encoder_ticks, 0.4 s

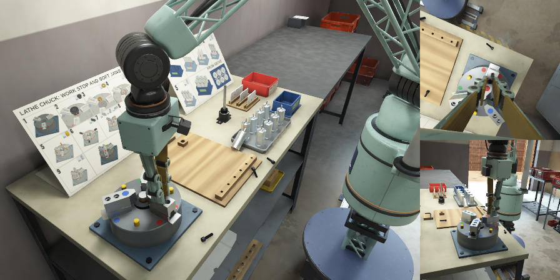R joints -58 43 82 0 55 -137, 496 756 158, 0 -1 -100, -26 97 0, 18. Torso joints 77. Base. Camera 94 1133 701, 45 -67 -58, -83 -56 1
1384,2540,2976,2047,2679,494,18,77,0,0,2048

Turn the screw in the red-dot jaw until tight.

1384,2541,2977,2047,2677,487,18,77,0,0,2048
